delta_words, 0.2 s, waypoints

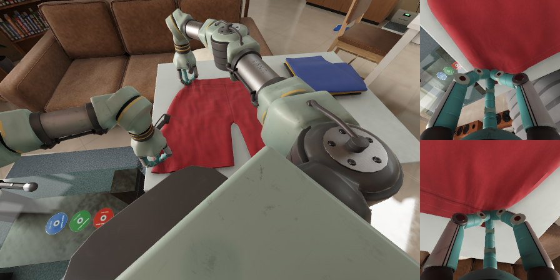R -110 504 662, 0 100 -1, -99 1 14, 0, tips 0 -6 143, 5 3 143, -5 3 143. L -177 498 257, -1 100 0, 100 1 3, 0, tips 0 8 145, 7 -3 145, -6 -3 145. Base. Head -41 56. Camera 531, -1 83 56, 100 1 0

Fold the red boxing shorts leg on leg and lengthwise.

R up 11 tipaway 0t500501504i499500504m500500504 L right 1 up 13 tipaway 0t500494500i493503499m506504499 B500499500 E502500
